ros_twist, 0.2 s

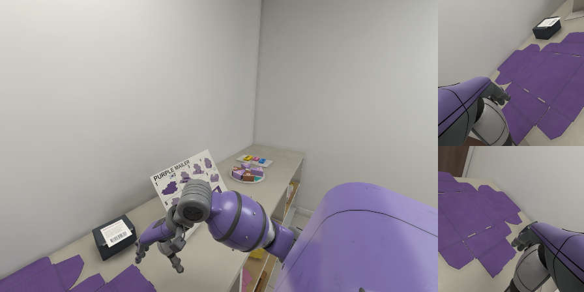R 439 -239 162, 0 0 -100, 94 35 0, 96, tips 15 -12 123, 21 106 124, 4 106 125, -13 107 122. L 437 241 162, 0 0 -100, -94 34 -1, 96, tips 15 12 123, 21 -106 124, 4 -106 125, -13 -107 122. Base. Head -55 17. Camera 137 -76 568, 55 -79 -29, -82 -57 0

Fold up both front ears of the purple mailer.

right_twist: {linear: {x: 0.000, y: 0.000, z: 0.000}, angular: {x: 0.00, y: 0.00, z: 0.00}}
right_gripper: {position: 0.096}
right_thumb: {thumb_x: 0.000, thumb_y: 0.000, thumb_z: 0.000}
right_index: {index_x: 0.000, index_y: 0.000, index_z: 0.000}
right_middle: {middle_x: 0.000, middle_y: 0.000, middle_z: 0.000}
right_ring: {ring_x: 0.000, ring_y: 0.000, ring_z: 0.000}
left_twist: {linear: {x: 0.000, y: 0.000, z: 0.000}, angular: {x: 0.00, y: 0.00, z: 0.00}}
left_gripper: {position: 0.096}
left_thumb: {thumb_x: 0.000, thumb_y: 0.000, thumb_z: 0.000}
left_index: {index_x: 0.000, index_y: 0.000, index_z: 0.000}
left_middle: {middle_x: 0.000, middle_y: 0.000, middle_z: 0.000}
left_ring: {ring_x: 0.000, ring_y: 0.000, ring_z: 0.000}
cmd_vel: {linear: {x: 0.008, y: 0.078}, angular: {z: -0.01}}
head: {pan: 0.00, tilt: 0.00}
